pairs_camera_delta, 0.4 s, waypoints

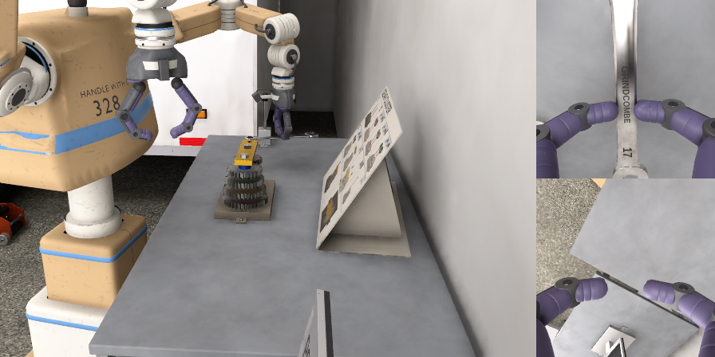R -171 -63 910, -1 93 36, 90 -15 41, 28, tips 0 -23 130, 0 22 131. L 40 -113 1609, -1 93 36, -28 -35 89, 12, tips 0 15 130, 0 -13 131. Base. Camera 562, 1 -93 -36

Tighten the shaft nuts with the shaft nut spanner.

R: position x=+0 y=+0 z=+0 rotation rx=+0.1 ry=+0.0 rz=+0.0 grip=-1 index index_x=+0 index_y=+0 index_z=+0 | L: position x=-14 y=-10 z=-25 rotation rx=-0.2 ry=+23.8 rz=+9.2 grip=-12 thumb thumb_x=+0 thumb_y=-3 thumb_z=-2 index index_x=+0 index_y=+5 index_z=-2 | base forward=+0 left=+0 turn_left=+0.0
